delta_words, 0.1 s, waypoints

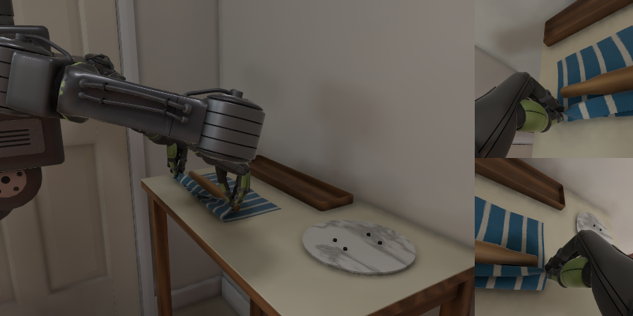R -14 345 858, 0 100 1, 99 0 11, 0, tips 13 43 125, 21 51 126, 5 50 126, -13 47 122, -27 49 109. L -180 367 1137, 2 100 1, -64 2 -77, 0, tips 15 -40 125, 21 -52 126, 4 -50 126, -13 -47 122, -27 -49 109. Base. Camera 396, 0 28 96, 100 0 0

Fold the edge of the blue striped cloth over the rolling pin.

R down 1 tipaway 0t503516494i499489496m500495498r500500500l500500500 L right 5 up 22 away 2t502483493i499510497m500503499r500499500l500500500 B500500500
